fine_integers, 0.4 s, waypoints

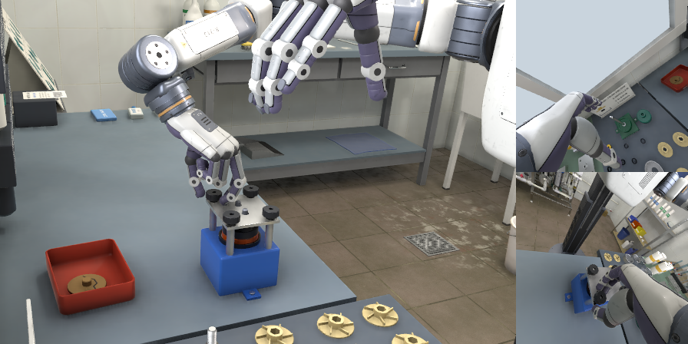R 548 -226 137, 0 1 -100, -77 64 0, 28, tips 14 26 124, 24 69 126, 6 69 126, -10 40 63, -22 40 56. L 572 116 391, 0 0 -100, -100 0 0, 96, tips 15 12 123, 21 -106 124, 4 -106 125, -13 -107 122, -28 -104 102. Base. Camera 819 528 505, -39 -84 -38, -92 39 6
54760,-22648,13672,-13264,28419,119,2813,1445,2558,12375,2398,6887,12566,615,6855,12586,-971,4039,6280,-2208,3975,5597,57237,11609,39063,-22219,22209,1,9600,1509,1199,12309,2107,-10566,12423,399,-10620,12530,-1251,-10689,12155,-2812,-10438,10221,0,0,0

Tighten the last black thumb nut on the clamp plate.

54842,-22506,13718,-24401,19809,21,2825,1456,2531,12379,2396,6894,12564,638,6841,12589,-968,4020,6508,-2174,3957,5834,57211,11601,39072,-22222,22218,-9,9600,1509,1199,12309,2107,-10566,12423,399,-10620,12530,-1252,-10689,12154,-2813,-10438,10221,3,-13,1
